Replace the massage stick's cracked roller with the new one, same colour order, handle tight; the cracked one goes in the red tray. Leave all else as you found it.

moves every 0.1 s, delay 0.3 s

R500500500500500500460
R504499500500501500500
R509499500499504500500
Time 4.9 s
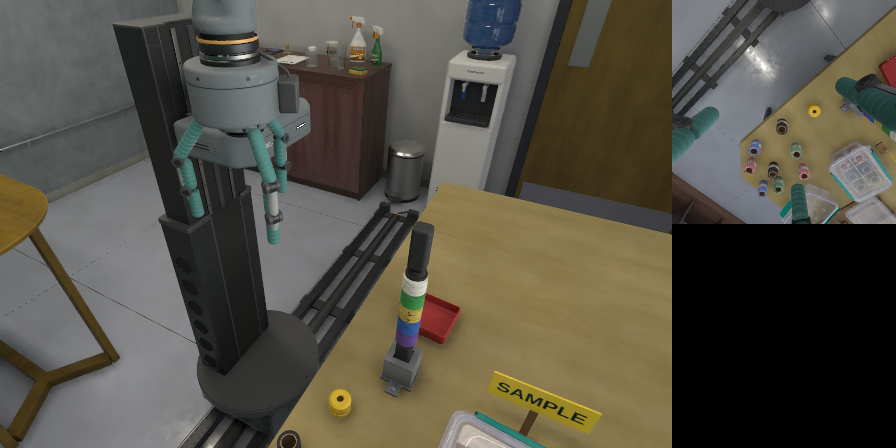C535 R476577366500600501548499588128e463484420

R519497500499508500500
R531496501499512500500
R539495502500515500500
R543494502500517500500
R544494501500518500500
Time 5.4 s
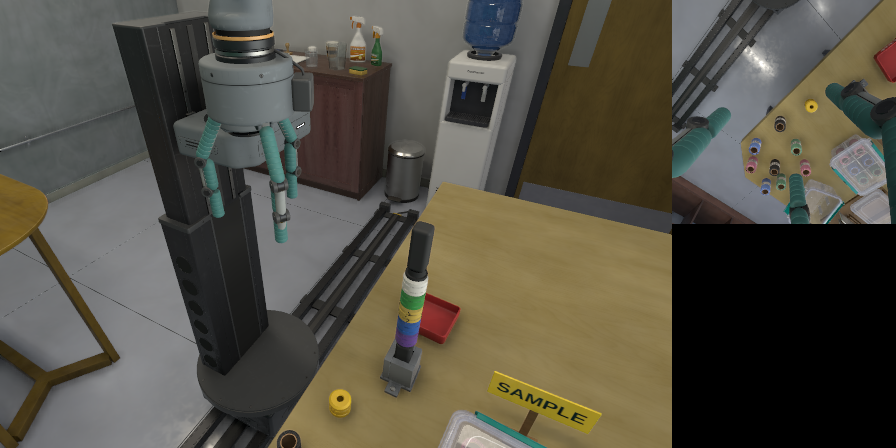C535 R484575366500600500558500582100e467484420

R544495501500518499500
R543496501500518499500
R543496501499518499500
R544497501499518499500
R544498502500518499500
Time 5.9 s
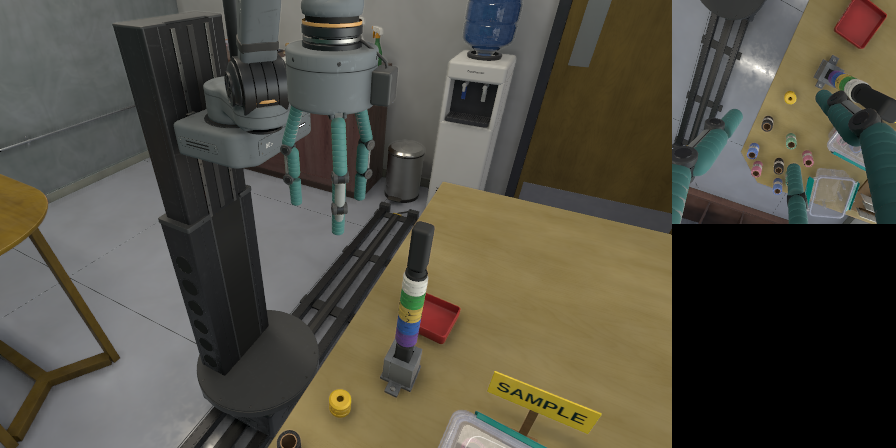C535 R507572367499600500582500558088e481486418

R543499501500517499500
R540499500499516499500
R532499501499513499500
R522500501500509499500
R511500500500504499500
